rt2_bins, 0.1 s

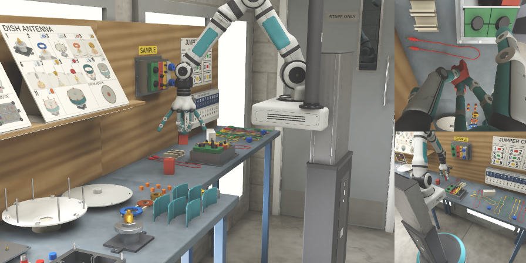R 479 186 152, 0 1 -100, -65 76 1, 10, tips 0 -13 147, 98 -32 141, 7 11 147, -7 11 147, -98 -32 141. Base. Camera -515 1938 540, 46 -87 -19, -88 -47 0

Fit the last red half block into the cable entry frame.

0 120 109 128 127 127 103 255 128 128 128 128 128 128 129 128 128 127 128 128 128 128 128 128 128 128
